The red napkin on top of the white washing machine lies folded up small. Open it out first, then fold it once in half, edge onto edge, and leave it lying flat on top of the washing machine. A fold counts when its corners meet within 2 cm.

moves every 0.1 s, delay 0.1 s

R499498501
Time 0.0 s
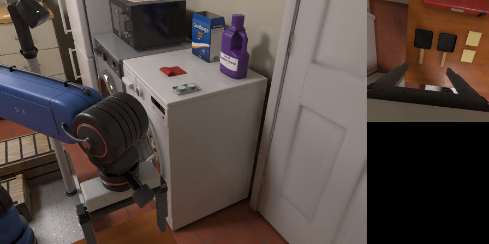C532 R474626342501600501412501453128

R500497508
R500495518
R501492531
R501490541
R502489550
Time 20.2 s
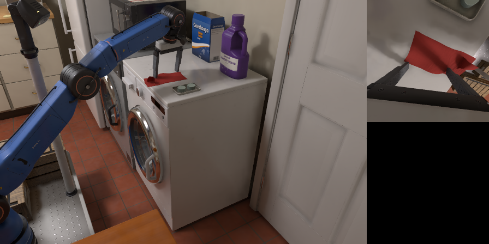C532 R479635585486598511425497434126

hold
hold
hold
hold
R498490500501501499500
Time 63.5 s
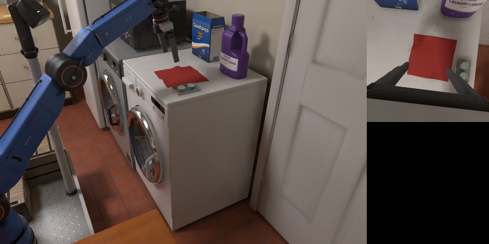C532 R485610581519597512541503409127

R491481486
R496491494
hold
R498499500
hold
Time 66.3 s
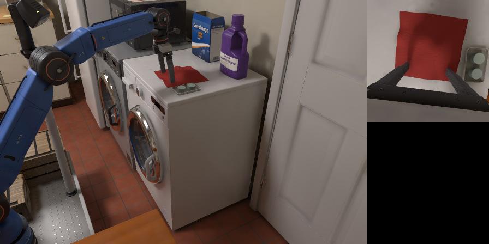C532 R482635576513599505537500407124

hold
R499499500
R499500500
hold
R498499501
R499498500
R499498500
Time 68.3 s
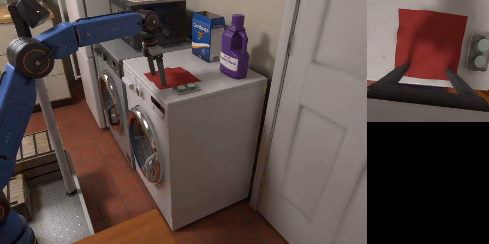C532 R469636570512599507544501410124

R487500492499498500500
R495500497
hold
hold
hold
R498500497498500501500
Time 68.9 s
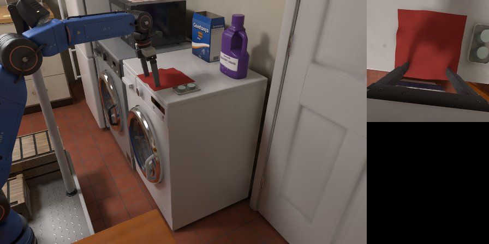C532 R463636566512599507546501411124

R497501494497501503500
R497501493497502503500
R497501495497501502500
hold
R499501499498500500500
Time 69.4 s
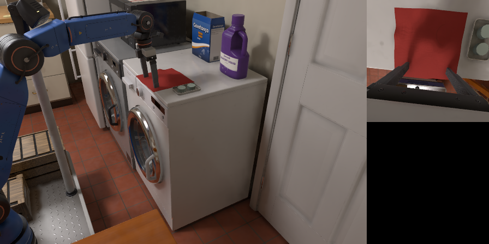C532 R462636564508600504545500411124

hold
hold
R500491499500501500490
R499483498501503501490
R498480497504507502477
R497484496507510504474
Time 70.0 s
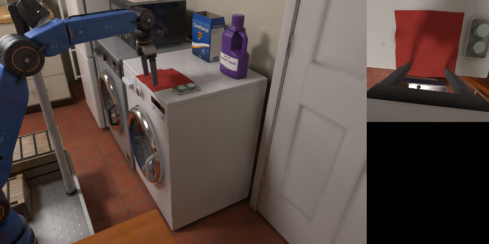C532 R462632563506600506542502409102

R497487495510513504500
R498489494511514504486
R497490494512514503500
R497490494513514501493
R495492494513515501500
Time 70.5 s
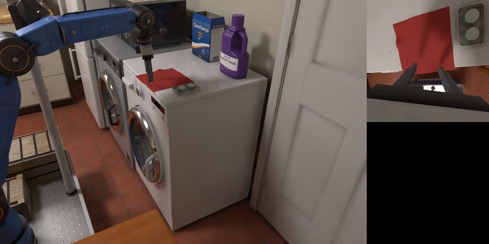C532 R461627561503597523519522404067

R494494495513515502496
R494497496513514503500
R492498496512514503496
R492499495512514503500
R492499496512514503495
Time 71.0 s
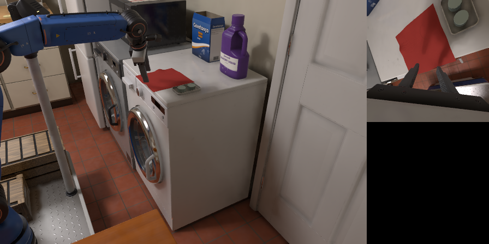C532 R458626558508590543493543410059

R492499496512514503500
R493498496512515503496
R493498495513515503500
R493500496513514503500
R494502499512514503500
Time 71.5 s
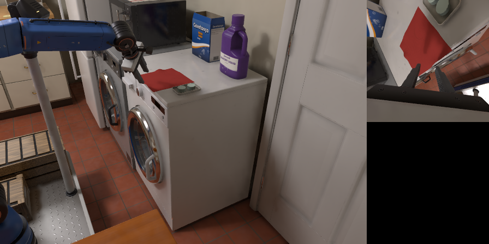C532 R455626556517579559468561427050

R496504502512514503500
R497506504512514503500
R498506503512514503500
R498506503511513503500
R498505502510512503500
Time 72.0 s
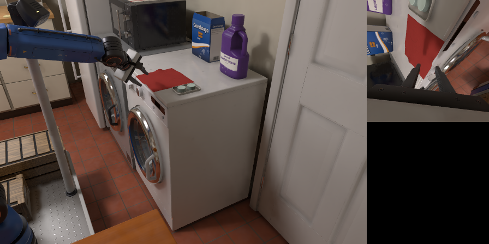C532 R454629556529567569449571452050

R498504502508509502500
R498502502505506501500
hold
R499499501501501500500
hold
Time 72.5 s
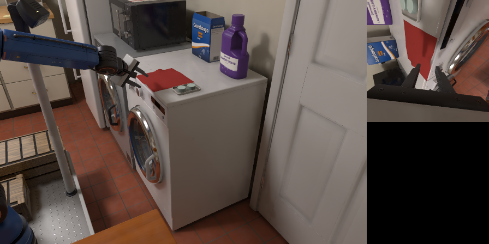C532 R454631557535560572442574466050

hold
R503502507
R507506513
R508508514
R505506510
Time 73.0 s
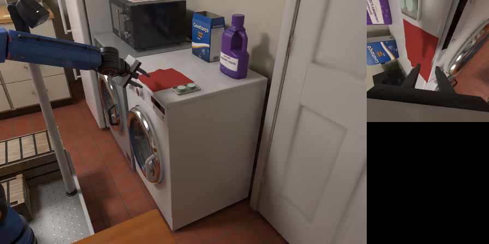C532 R456633560535560572442574467050

R502502506
hold
hold
R499498500
R499498500500500500484
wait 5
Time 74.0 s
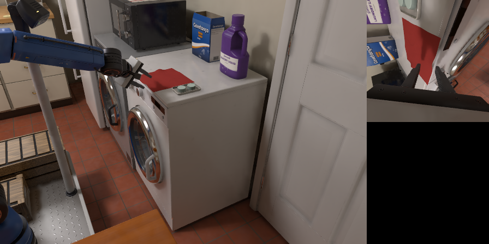C532 R457635562535560572442574467050

hold
hold
R500499500500500500484
hold
hold
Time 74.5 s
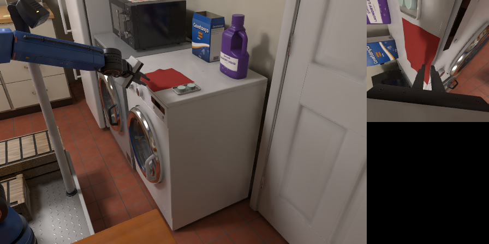C532 R457635562535560572442574467018

R499498501500500500482
hold
hold
hold
R499501501
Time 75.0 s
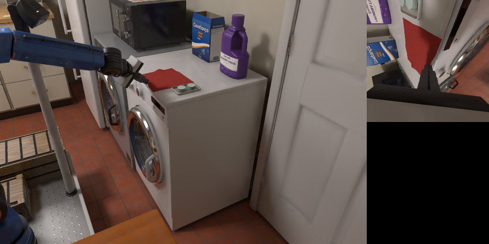C532 R457634562535560572442574467002

hold
hold
R500492501498500503500
R502483502496500506500
R506475504494500510500
R509472506493500513500
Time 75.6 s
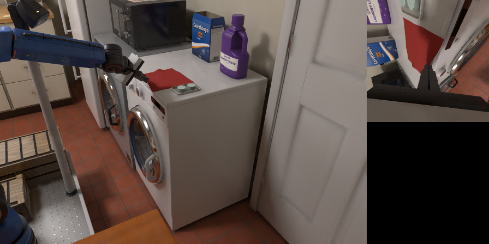C532 R457631562533563571439571465002

R514470509491500515500
R518472511490500516500
R522476514490500517500
R525479516491500517500
R527485517492500516500
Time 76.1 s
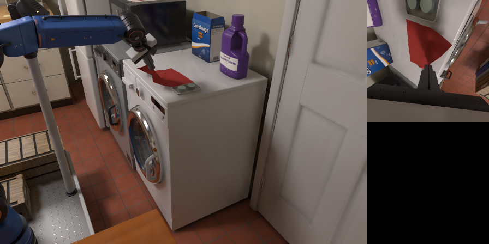C532 R465618567514579559423546456002

R525490516493500514500
R515495511496500509500
hold
R498497502500500500500
hold
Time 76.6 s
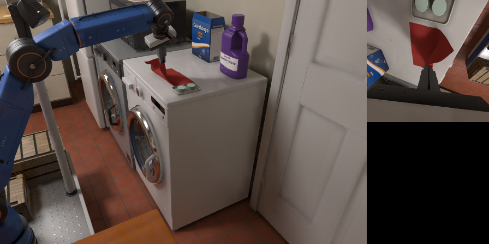C532 R476614572497586551416525452002

hold
hold
hold
hold
hold
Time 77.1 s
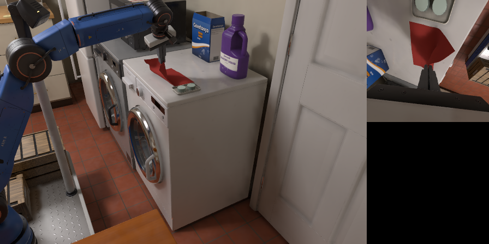C532 R475614572498586550416525452002

hold
hold
hold
hold
hold
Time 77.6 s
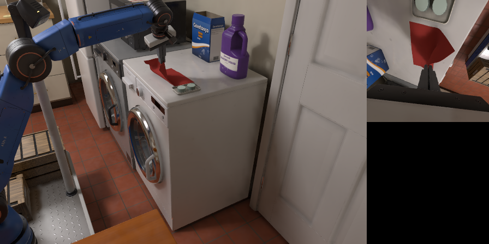C532 R475614572498586550416526452002

hold
R511498507498499504500
R522499515496499508500
R529507519495499510500
R526511518496499508500
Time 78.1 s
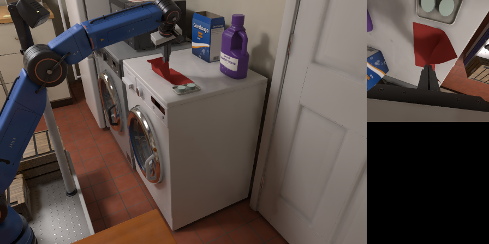C532 R481614576491588547415518451002

R523517515497499505500
R519522513498498503500
R515523510499498503500
R511523507499499502500
R507521505
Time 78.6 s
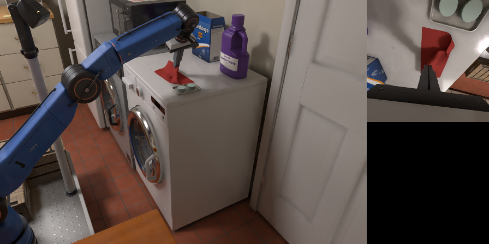C532 R492624582483589543415509448002

R503517503500499500500
R501510502
hold
hold
R499498500
hold
